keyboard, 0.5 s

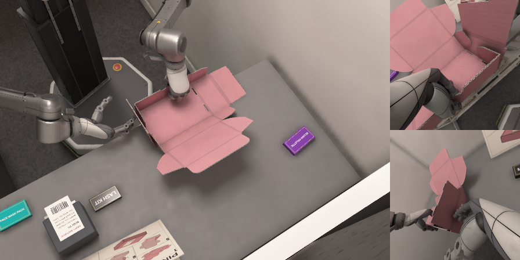R -186 1222 590, 52 23 82, 71 42 -56, 81, tips 11 4 135, 25 100 136, 6 101 135, -11 103 131. L -21 1284 696, -16 95 27, -40 -31 86, 0, tips 17 -41 133, 24 -56 134, 6 -55 133, -12 -50 128. Base. Camera 2170, 5 92 39, 100 -5 0

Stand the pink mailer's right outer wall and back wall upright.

R> d43 f33 s68 z8 index 0 1 0
